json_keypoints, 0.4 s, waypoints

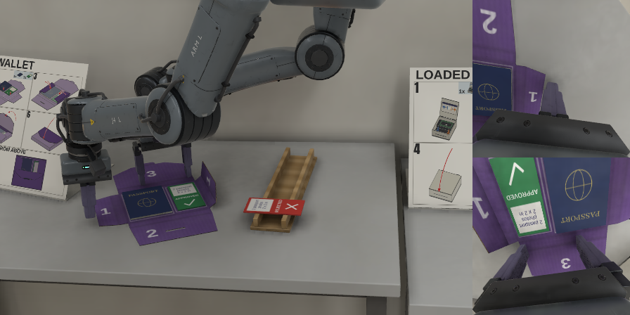R 453 -134 821, 0 0 -100, 78 63 0, 94. L 514 77 830, 5 4 -100, 78 63 6, 0. Base. Camera -360 1237 1585, 38 -82 -42, -92 -39 -6
{"right": {"points": [453.2, -133.7, 941.1, 408.4, -169.3, 821.2, 497.3, -97.9, 821.0]}, "left": {"points": [508.4, 71.7, 950.1, 522.0, 82.8, 831.0, 506.5, 70.2, 829.7]}, "base": [0.0, 0.0, 0.000]}

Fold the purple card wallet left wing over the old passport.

{"right": {"points": [452.7, -133.2, 928.5, 408.4, -168.8, 808.4, 497.3, -97.4, 808.6]}, "left": {"points": [507.6, 71.4, 937.3, 522.0, 82.8, 818.2, 505.5, 69.5, 816.8]}, "base": [-0.2, -0.1, 0.000]}
